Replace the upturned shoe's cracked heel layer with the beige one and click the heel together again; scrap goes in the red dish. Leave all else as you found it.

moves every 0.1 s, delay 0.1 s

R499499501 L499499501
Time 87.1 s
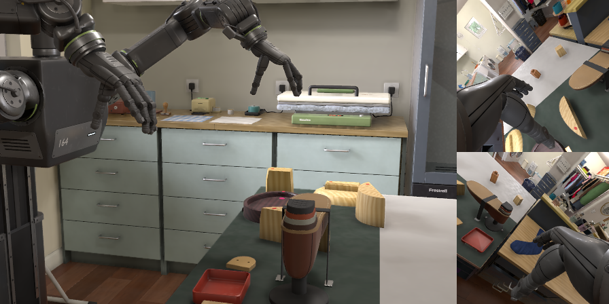C511 R458532470500600500595500470080t513490603i518589604m503590605r489590602l476588586e362489458 L526527568500600500405500530081t513510603i518411604m503410605r489410602l476412586e476484646

B502496504
B509487513
B517474525
B526463536
B532454544
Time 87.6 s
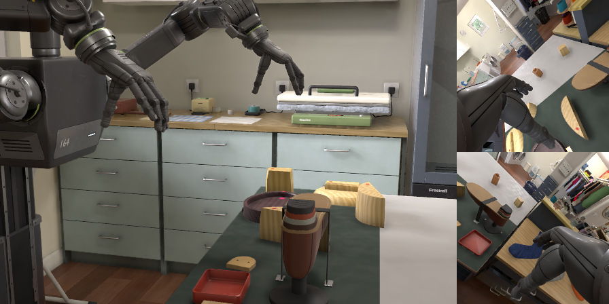C511 R465531467500600499597500475080t513490603i518589604m503590605r489590602l476588586e368489452 L528527569500600499403500525081t513510603i518411604m503410605r489410602l476412586e475484643

B535450548
B535450548
B532455545
B526463537
B518473527
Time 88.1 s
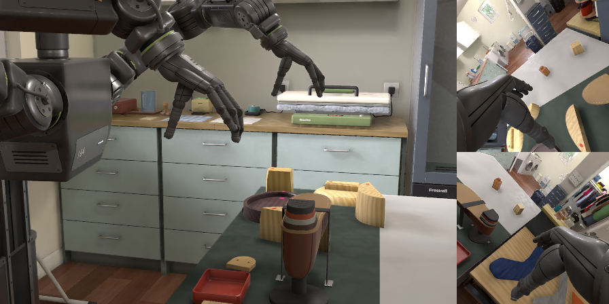C511 R493532451500600501600501491080t513490603i518589604m503590605r489590602l476588586e399489423 L539527562500600501400500509081t513510603i518411604m503410605r489410602l476412586e473484630

B509486514
hold
hold
hold
hold
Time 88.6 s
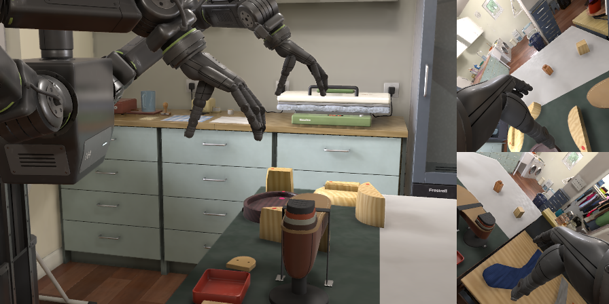C511 R498531451500600500600500494080t513490603i518589604m503590605r489590602l476588586e408489416 L540527563500600500400500506081t513510603i518411604m503410605r489410602l476412586e472484626

hold
hold
hold
hold
hold
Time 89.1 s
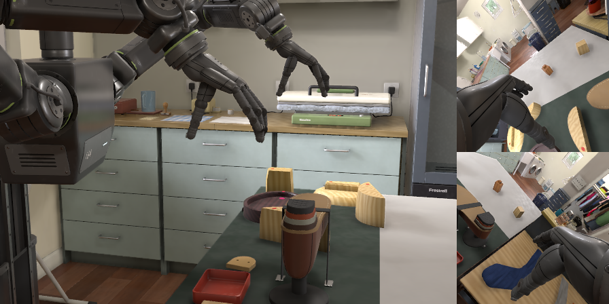C511 R499532450500600500600500494080t513490603i518589604m503590605r489590602l476588586e408489416 L541527562500600500400500506081t513510603i518411604m503410605r489410602l476412586e472484626

hold
hold
hold
hold
R498502501 L498502501
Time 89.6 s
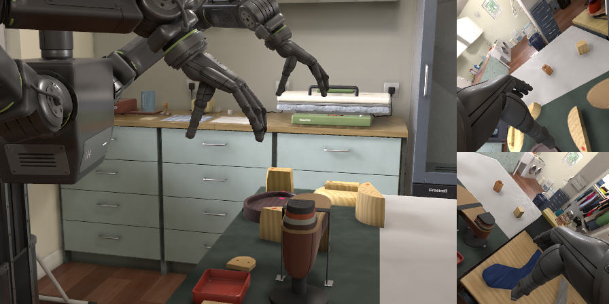C511 R499532450500600500600500494080t513490603i518589604m503590605r489590602l476588586e409489416 L541527562500600500400500506081t513510603i518411604m503410605r489410602l476412586e472484626

R498509501e501509500 L498509501e501510500
R499518501e501518500 L499519501e501519500
R499528501e501526500 L499528501e501527500
R499532500e502529499 L500532501e501530500
R499530501e501528500 L499530501e501529500
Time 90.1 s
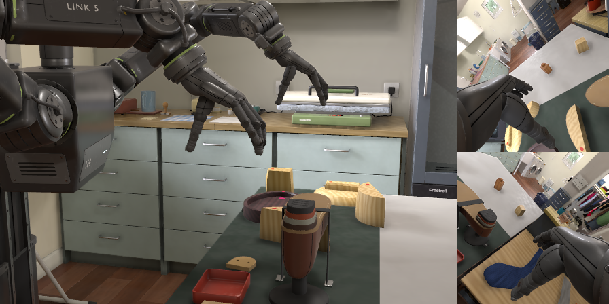C511 R499538451500600500600500494080t513490603i518589604m503590605r489590602l476588586e409494416 L541533562500600500400500506081t513510603i518411604m503410605r489410602l476412586e473489626

R499528501e501528500 L499528501e501529500
R499527501e501528500 L498527501e501529499
R498525501e501528500 L498525501e500528499
R499519500e500524501 L499519501e500524498
hold
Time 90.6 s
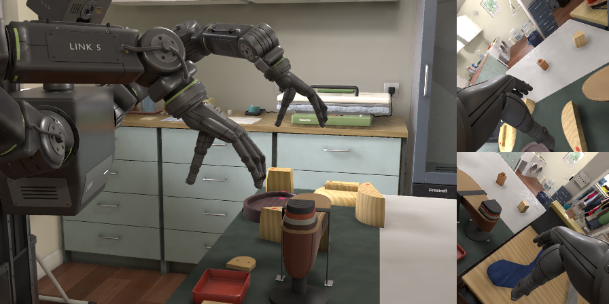C511 R499550451500600500600500494080t513490603i518589604m503590605r489590602l476588586e409505415 L540545562500600500400500506081t513510603i518411604m503410605r489410602l476412586e473500626

hold
R498500501
hold
hold
hold
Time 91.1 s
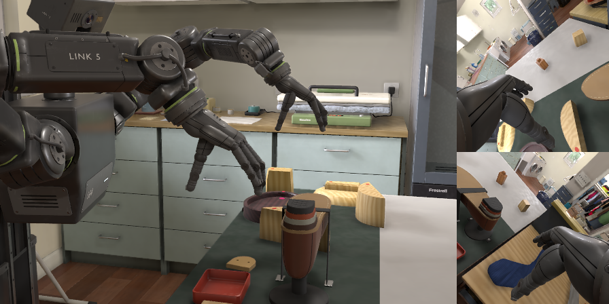C511 R498552450500600500600500494080t513490603i518589604m503590605r489590602l476588586e408509416 L541547562500600500400500506081t513510603i518411604m503410605r489410602l476412586e472504626

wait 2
Ri501500500r500487501l500496502
Ri502500500m501500500r500463494l502476506
Rm502500500r502447471l505451493
Rr502458456l506450470
Rr502481462l504469460
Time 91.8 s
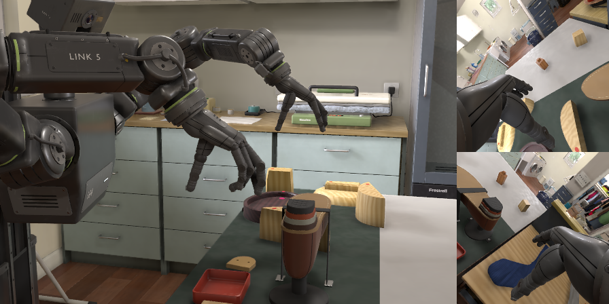C511 R498552450500600500600500494080t513490603i520589604m505590605r490543587l479551588e408509416 L541547562500600500400500506081t513510603i518411604m503410605r489410602l476412586e472504626

Rr501496482l502492472
Rl500501487
Rr500500498l501500497
Rr500500496l500500498
Rr500501497l500500499 Li501500500r500513501l500504502
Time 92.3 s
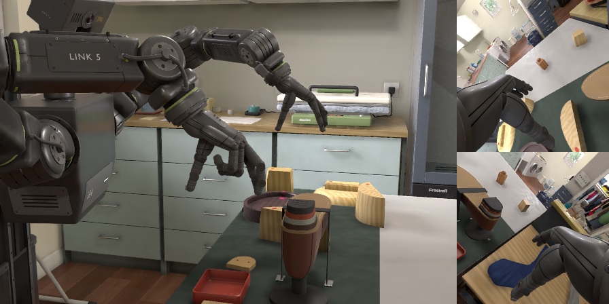C511 R499552450500600500600500494080t513489603i520589604m505590605r492533558l483532551e408509416 L541547562500600500400500506081t513510603i518411604m503410605r489410602l476412586e472504626

Rr500500498 Li502500500m501500500r500537494l502524506
Lm502500500r502553471l505549493
Lr502542456l506550470
Ll504530460
Ll501508473
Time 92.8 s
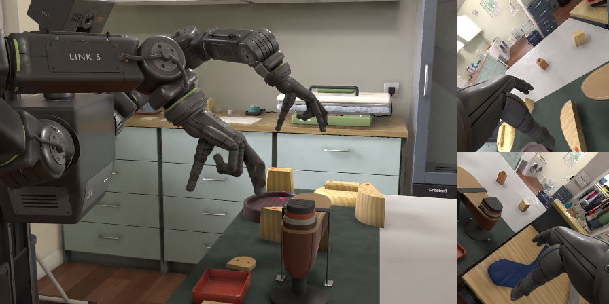C511 R499552450500600500600500494080t513489603i520589604m505590605r492534556l482533550e408509416 L541547562500600500400500506081t513510603i520411604m505410605r491466569l482466571e472504626

Ll500500490
L498500500t500499500i500504501m500502500r500500496l500500495
L496503498500498500500t500495501i500508501m500505500
L493507495500495500500
L487514489500490500500t500492501i500505500m500505500
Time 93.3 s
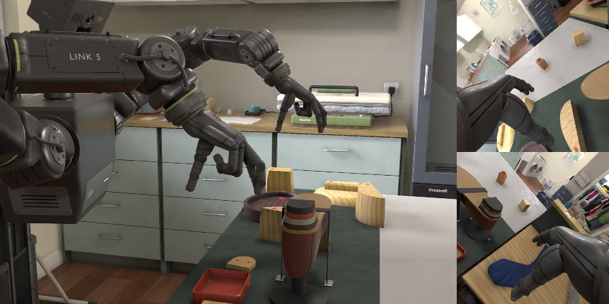C511 R499552450500600500600500494080t513489603i520589604m505590605r492534556l482533550e408509416 L540547562500600500400500505080t513508604i520417605m505414605r491467556l482468550e472504626

L481522483500485500500m500505500
L476529477500480500500t500497500m500501500e504484471
L473533475500477500500t500487501i500507501m500507500r500499498l501499499e504479462
L471534473500476500500t500499500i500501500m500501500r500499500l501500500e504479455
L470535473500476500500t500501500i500499500m500502500e504479449
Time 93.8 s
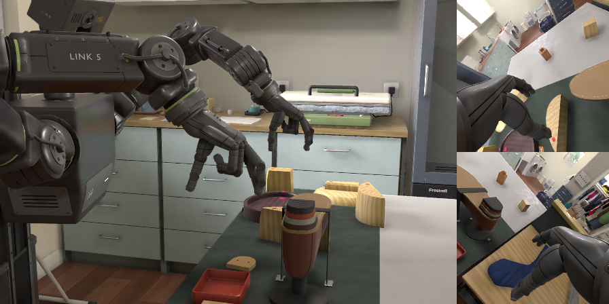C511 R499552450500600500600500494080t513489603i520589604m505590605r492534556l482533550e408509416 L532558554500600500402500481063t513497605i520423606m505420605r491466555l482467549e474500618

L470535473500475500500r500500501l500500501e504483444
L470535474500475500500e501483438
L471535474500475500500e502490437
L471535474500475500500e504499440
L472537475500476500500e508508445
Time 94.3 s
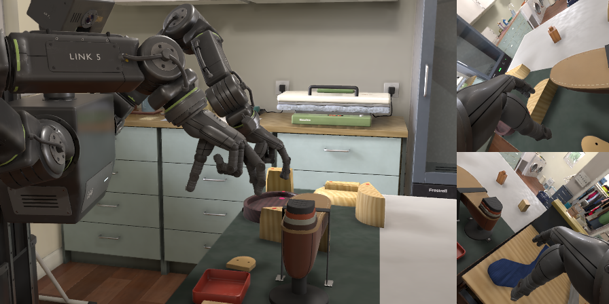C511 R498552450500600500600500494080t513489603i520589604m505590605r492534556l482533550e408509416 L521572542500600500414500449068t513501605i520420605m505420605r492466556l482467550e475492595

L473538476500476500500e514519452
L475539478500476500500e521529460
L476541479499475500500e522535463
L479542481499476500500e518534463
L481542484500477500500e512531462
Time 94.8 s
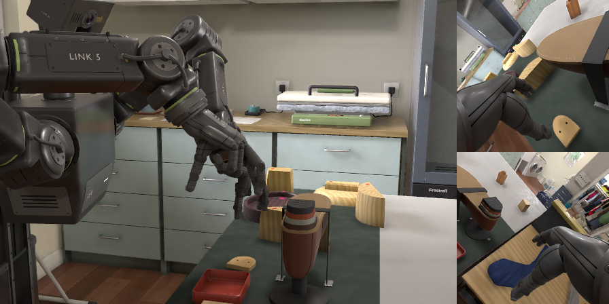C511 R499552450500600500600500494080t513489603i520589604m505590605r492534556l482533550e409509416 L511588533500600500437500423068t513501605i520420605m505420605r492466556l482467550e481499576

L485535488500482500500e508526468
L489526492500486500500e505519477
L494515496
L497507499
hold
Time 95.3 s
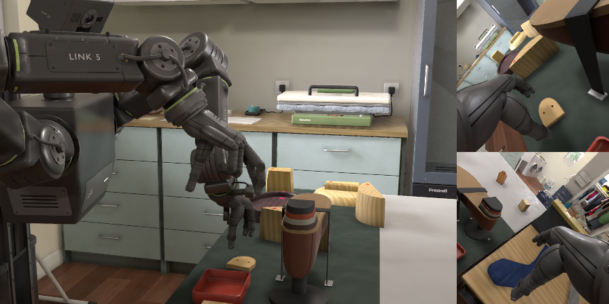C511 R498552450500600500600500494080t513489603i520589604m505590605r492534556l482533550e408509416 L506600528500600500455500411068t513501605i520420605m505420605r492466556l482467550e484509564

L499500501
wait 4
L499499502
hold
L499499502
hold
hold
L500504504500499499500
L502509507501499499500
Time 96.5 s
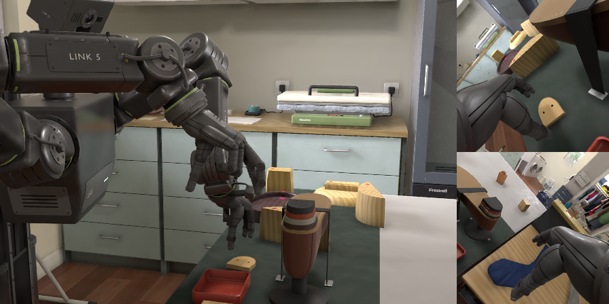C511 R498552450500600500600500494080t513489603i520589604m505590605r492534556l482533550e408509416 L506600528500600500455500411068t513501605i520420605m505420605r492466556l482467550e484509564

L504519509e509517501
L504526510502500499500e513524502
L503528508
L501524505
L500518502
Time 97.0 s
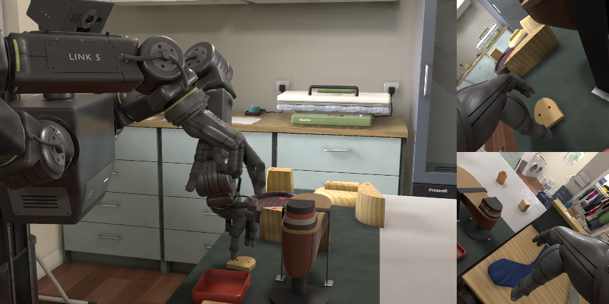C511 R499552450500600500600500494080t513489603i520589604m505590605r492534556l482533550e408509416 L507608531501600502456502410068t513501605i520420605m505420605r492466556l482467550e488515564

L499513501e505513498
L499508501
hold
hold
hold
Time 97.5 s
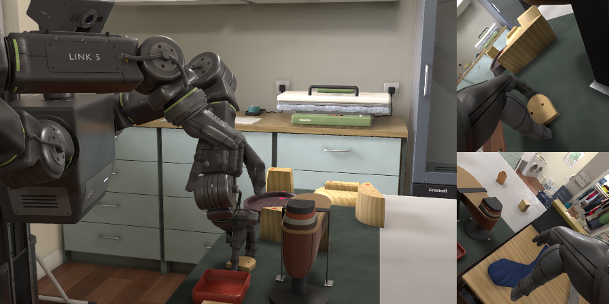C511 R498552450500600500600500494080t513489603i520589604m505590605r492534556l482533550e408509416 L508613531501600502456502410068t513501605i520420605m505420605r492466556l482467550e490520564

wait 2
Rt500503501i500495501m500497500 Lt500498500i500502500m500503500
Rt500508501i500489501m500492500 Lt500496500i500504500m500505500
Rt500512501i500487501m500488500 Li500504500m500505500
Rt500511500i500495500m500488500 Lt500496500i500504500m500505500
Rt500504500i500496500m500495500 Lt500496500i500504500m500505500
Ri501500500 Lt500496500i500504500m500505500
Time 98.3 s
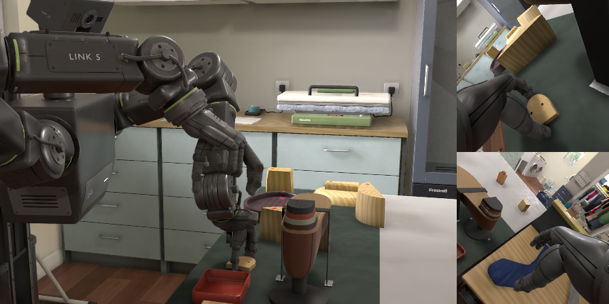C511 R498552450500600500600500494064t513501605i520577606m505578605r492534556l482533550e408509416 L508613531501600502456502410060t513498605i520425605m505426605r492466556l482467550e490520564

Rt500507500i500495500m500497500r500500499l500500499 Lt500496500i500504500m500505500
Rt500503500i500499500m500498500r500500499l500500499 Lt500496500i500504500m500505500
Rt500507500i500497500m500496500 Lt500499500i500504500m500502500
Rt500498500i500501500m501500500r500500501l500500501 Lt500501500i500505500m500499500
Rm500501500r500500501l500500501 Lt500496500i500501500m500502500
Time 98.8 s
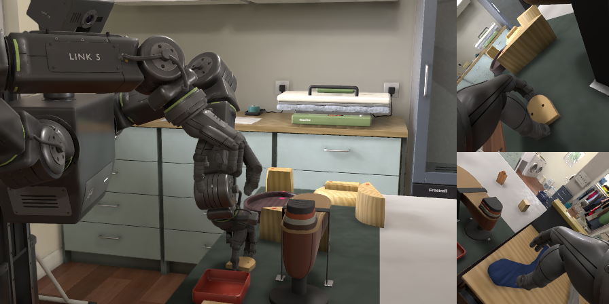C511 R498552450500600500600500494056t513506605i520574606m505574605r492534555l482533549e408509416 L508613531501600502456502410053t513496604i520430605m505431605r492466556l482467550e490520564

Rm500501500 Lt500487500i500504500m500506499r500500498l500500498
Lt501478498i500507499m500510498
Lt501476498i499510499m500510498r500500497l501500498
L499499501t502476497i499511498m500512497l501499498
L499494501r500500498
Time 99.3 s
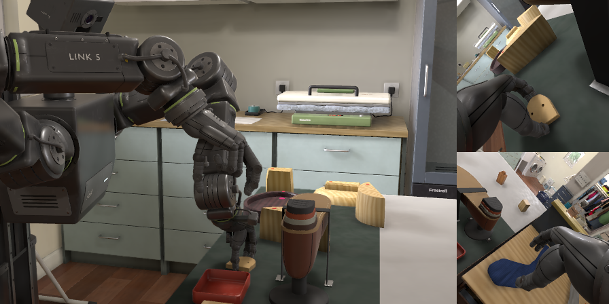C511 R498552450500600500600500494058t513504605i520575606m505575605r492534556l482533550e408509416 L508613531501600502456502410050t512494605i520431605m505432605r492466554l482467548e490520564

L500487501500502500500i499511499r500500498l500500498
L501478501500508500500r500500498l500500498
L503472500500514500500
L504468500500520500500r500500498l500500498
L505467500500523500500
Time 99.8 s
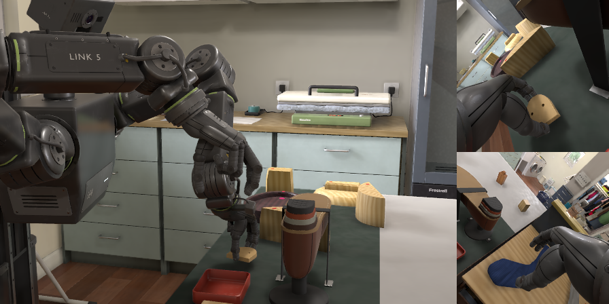C511 R498552450500600500600500494058t513504605i520575606m505575605r492534556l482533550e408509416 L508607531501600502448502415050t513494605i520431605m505432605r492466551l482466545e489516566

L506467500500524500500e496481524
L506467500500525500500t501477497r500499498l500499499e495481525
L506467499500525500500e489475520
L506467499500525500500e484471517
L506467499500525500500e484473519
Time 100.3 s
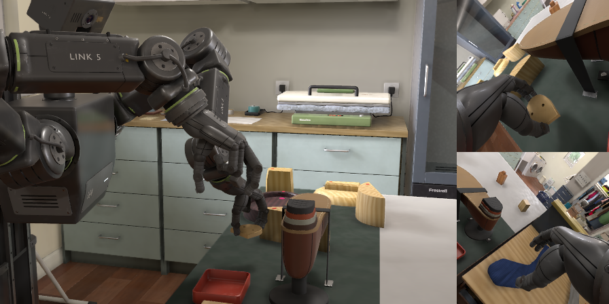C511 R499552450500600500600500494058t513504605i520575606m505575605r492534556l482533550e408509416 L511593531502600502422502438050t513494605i520431605m505432605r492465548l482466544e486506575

L505467500500525500500r500499499l500499499
L506467500500525500500
L506467500500524501500
L507468500500524501500
L507468499500524500500e496496534
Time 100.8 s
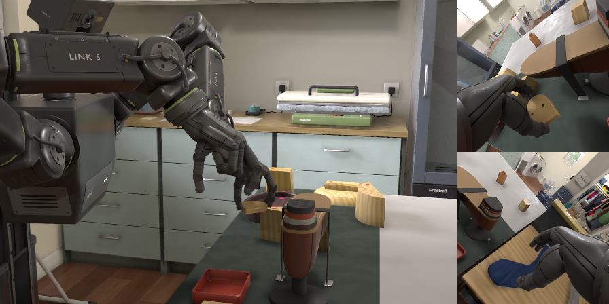C511 R499552450500600500600500494058t513504605i520575606m505575605r492534556l482533550e408509416 L514580530501600501405502468050t513494605i520431605m505432605r492464547l482465543e480497585

L509470499500525500500e497499533
L511471499500525500500
L514474499500525500500
L515475499500525500500
L518478498499525500500
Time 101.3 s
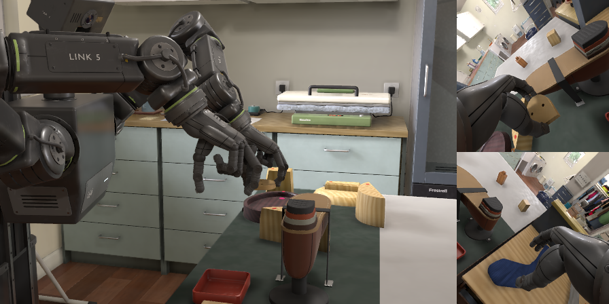C511 R498552450500600500600500494058t513504605i520575606m505575605r492534556l482533550e408509416 L518569529501600501400501503050t513494605i520431605m505432605r492464547l482465543e479496598

R500499502 L520480497499525500500
R503500506500501500500 L522482497499524500500
R508501512500502500500 L524484497500524500500
R517504523500504500500 L526486496500525500500e509516509
R526506535500505500500 L529488496500525500500e511518506
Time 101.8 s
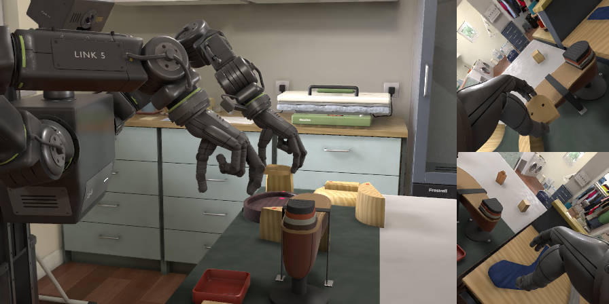C511 R500552452500600500600500493058t513504605i520575606m505575605r492534556l482533550e410507417 L527561527501600501407501536050t513494605i520431605m505432605r492464547l482465543e480501606

R534509546500506500500 L530488496499525500500
R539511554500507500500e562464538 L531489496499525500500
R542512558500507499500e570479535 L530489496499525500500
R543512558500508499500e573494530 L529490495500524500500
R541512555501507499500e571506526 L524491495500520500500
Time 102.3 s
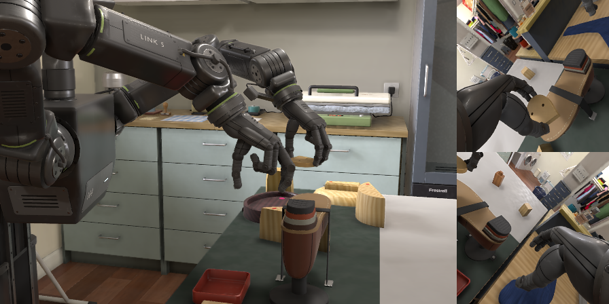C511 R515556471499600499599501484058t513504605i520575606m505575605r492534556l482533550e430493430 L540557525500600500425500566050t513494605i520431605m505432605r492464547l482465543e486509607

R536510550501507499500e565513523 L517493497499516500500
R527508540501505499500e551516517 L509496498
R519505528501504498500e536516511 L503497500499505499500
R510502516e521512505
R504500507501501499500
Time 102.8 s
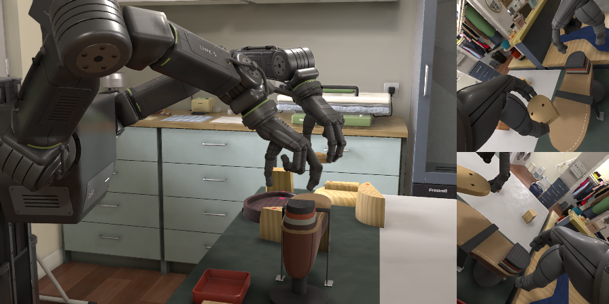C511 R527560488499600499597500476058t513504605i520575606m505575605r492534556l482533550e453496439 L546555524500600499438500578050t513494605i520431605m505432605r492464547l482465543e490515604

hold
R499500500
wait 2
L499500501
hold
R498498501
hold
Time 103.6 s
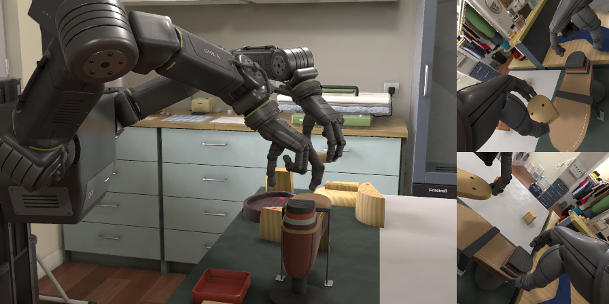C511 R528560489500600500597500475058t513504605i520575606m505575605r492534556l482533550e456498439 L546555524500600500438500579050t513494605i520431605m505432605r492464547l482465543e490516604

hold
R498499500
hold
hold
hold
R503505500e507508498
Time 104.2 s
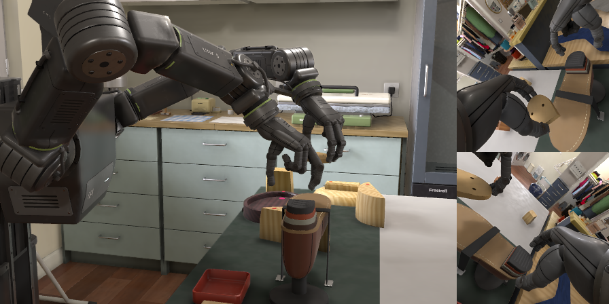C511 R528560489500600500597500475058t513504605i520575606m505575605r492534556l482533550e455498439 L546555524500600500438500579050t513494605i520431605m505432605r492464547l482465543e490516605

R506510498e512515495
R509519497e517523492
R510524496e518525492
R507524497e515521494
R503519499e510514497
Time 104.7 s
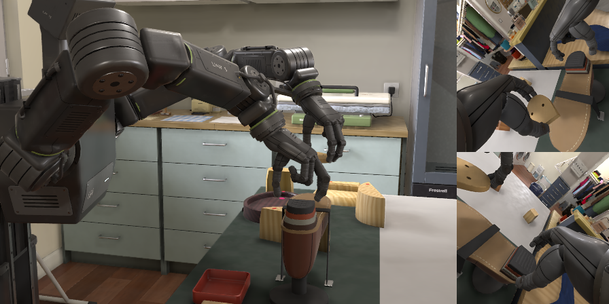C511 R531566488500600500597500475058t513504605i520575606m505575605r492534556l482533550e459503437 L546555524500600500438500579050t513494605i520431605m505432605r492464547l482465543e490516605

R500511501
hold
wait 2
R499500500t500503500i500498500m500497500
Rt500505500i500496500m500495500
Ri500496500m500495500
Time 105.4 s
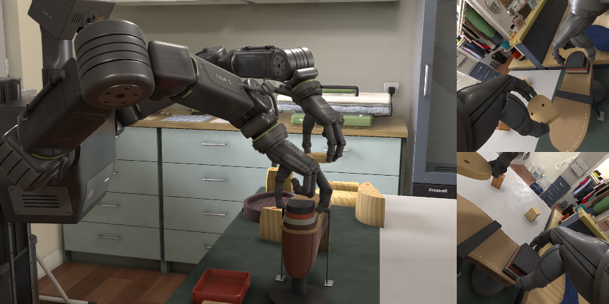C511 R532570487500600500597500475058t513504605i520575606m505574605r492534556l482533550e462507436 L546555524500600500438500579050t513494605i520431605m505432605r492464547l482465543e490516605

Rt500504500i500496500m500495500
Rt500504500i500496500m500495500
Rt500504500i500495500m500495500
Rt500504500i500495500m500495500
Rt500499500i500495500m500500499
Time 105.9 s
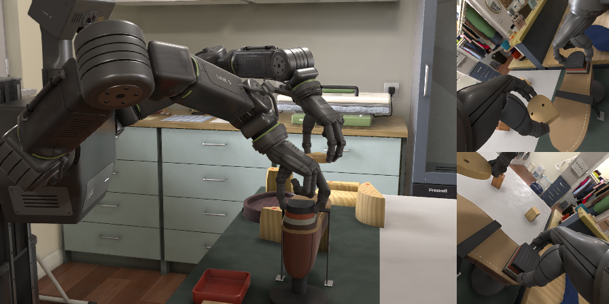C511 R532570487500600500597500475044t513510605i520568606m505567606r492534556l482533550e462507436 L546555524500600500438500579050t513494605i520431605m505432605r492464547l482465543e490516605

Rt501516498i499493499m500492498r500500499l500500499
Rt503534491i499485497m499484495r500500497l501500498
R498499501t505546481i498477494m499477492
R498497501l501500498
R499495501t505545480i498475493m500476491r500500498l501500498
R499492501m500475491r500500498
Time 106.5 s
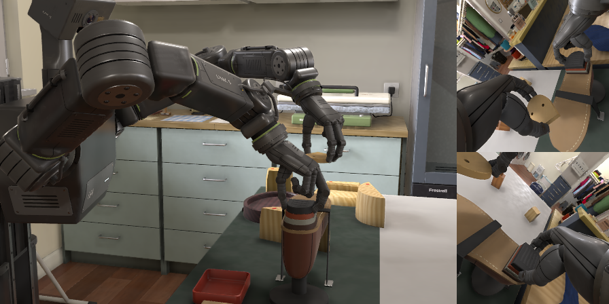C511 R532570487500600500597500475040t513513605i520566605m505566605r492533553l483533548e462507436 L546555524500600500438500579050t513494605i520431605m505432605r492464547l482465543e490516605

R499490501r500500498l500500498
R499488501
R498489501r500500498l500500498 L498498501500500500500
R499494501
hold
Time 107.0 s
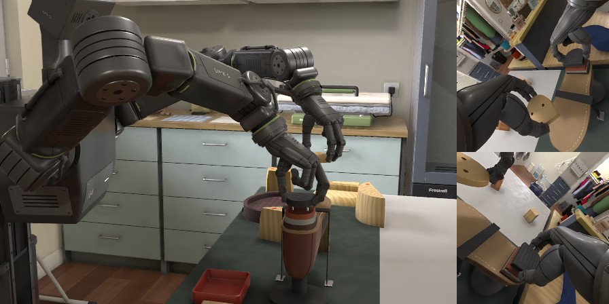C511 R531566487500600500597500475040t513513605i521566605m507565605r492533550l482533545e461506436 L546554524500600500438500579050t513494605i520431605m505432605r492464547l482465543e490515605

Rr500501498l500501499
hold
hold
R498500500499501500500
R498502500498502500500r499501499l500501499
R498504500497502500500
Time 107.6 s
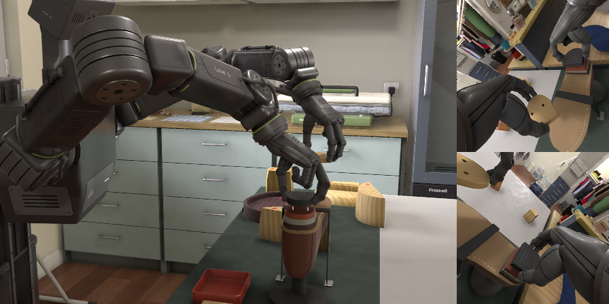C511 R532566487500600500597500475040t513513605i521566605m507565605r492534548l482534544e461505436 L546554524500600500438500579050t513494605i520431605m505432605r492464547l482465543e490515604

R498506501
R498506501
R498506501499501500500
Rr500501499
hold
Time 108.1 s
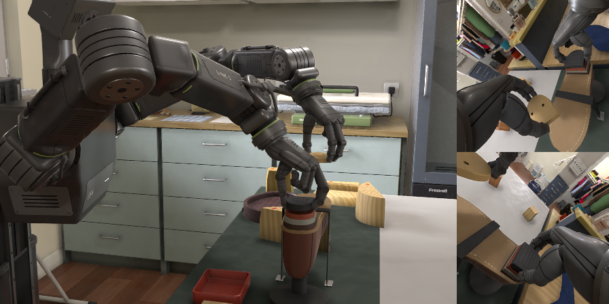C511 R531569487500600497596500473040t513513605i521566605m507565605r491535548l482535543e462505437 L546554524500600500438500579050t513494605i520431605m505432605r492464547l482465543e490516604

hold
hold
hold
Rt502525494i498487498m499487497
Rt500499500i500499500m500499500
Ri500501500m500501500
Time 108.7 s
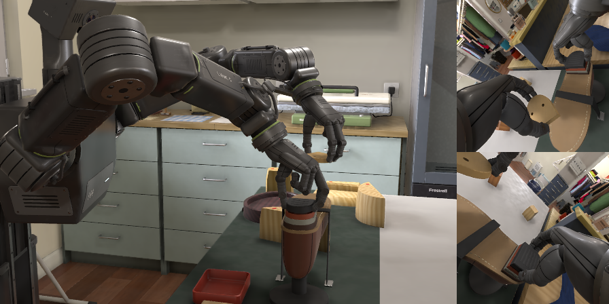C511 R531569487500600497596500473040t513513605i521566605m507566606r491536547l482535543e462505438 L546554524500600500438500579050t513494605i520431605m505432605r492464547l482465543e490515604

Rt500499500i500501500m500501500
R498500500t500499500i500502500m500501500
R499501501t500498500i500502500m500502500
R499505501501499500500t500492499i499508499m500508499r500500502l500500501
R500508503502499499500t500489499i499512500m499514499r500499503l500499505
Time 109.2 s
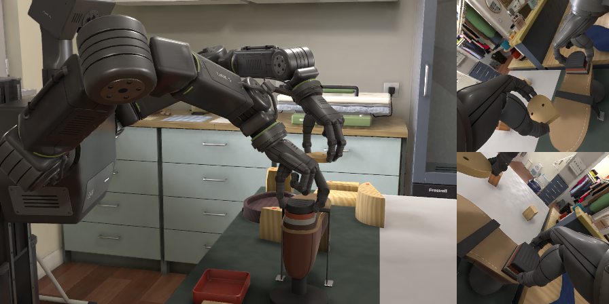C511 R531569487500600497596499473047t513510605i521570606m507569606r491536547l482535543e462505437 L546554524500600500438500579050t513494605i520431605m505432605r492464547l482465543e490515604

R500511503502498499500t500491500i499510500m499510500r500499506 L499500501
R500512504502498498500t500496500i499503500m499504500r500499505l500499502
R500509503i499498500m499497500r500500503l500500501
Rt500501500i500497500r500500502l500500501
Rt500501500r500500502
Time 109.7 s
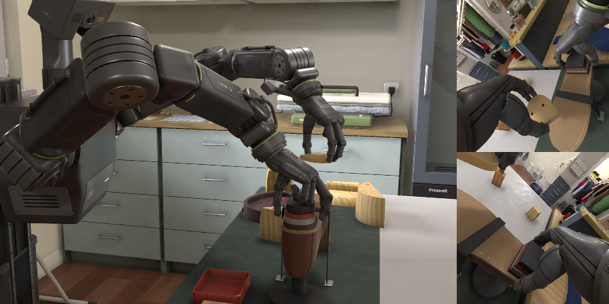C511 R532574488501600499597499475065t513500604i520578605m506578605r491534553l481534547e463507437 L546555524500600500438500579050t513494605i520431605m505432605r492464547l482465543e490516604

Ri500499500 Li498512498m501511498
Rl501500501
Rr500499501
Rt500506500i500495500m500495500l501499502
hold
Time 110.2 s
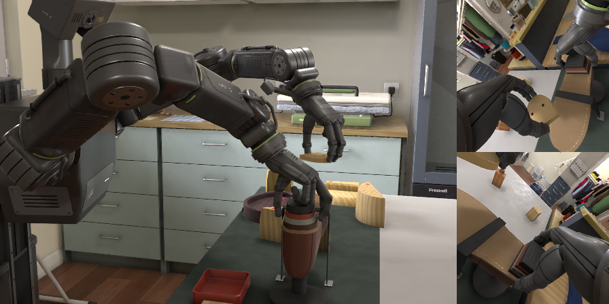C511 R532574488501600500597498475063t513501604i520577605m505577605r492534555l482533549e463507437 L546555524500600500438500579050t513494605i519431605m506432605r492464547l482465543e490516604

Rt500506500m500495500
Rt500505500i500495500m500495500
Rt500505500i500495500m500495500
Rt499500500m500499500
Rt500510500m500496499l500500499
Rt502529495i499488499m500488497r500500498l500500498
